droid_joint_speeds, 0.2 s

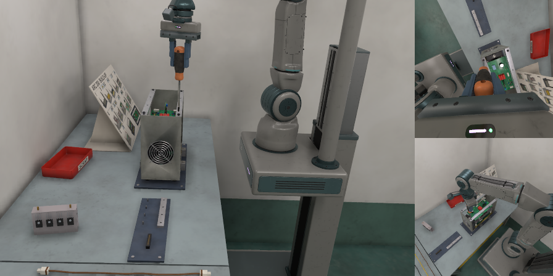R joints -12 -3 5 102 0 81 -55, 413 110 417, 0 0 -100, 95 -30 0, 31. Torso joints 505. Base. Camera 388 1250 639, -6 -92 -38, -100 4 6

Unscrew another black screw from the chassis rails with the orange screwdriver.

[0.06, -0.01, 0.06, 0.00, 0.00, 0.01, 1.87, 0.80, 0.000, 0.000, 0.000, 0.00]
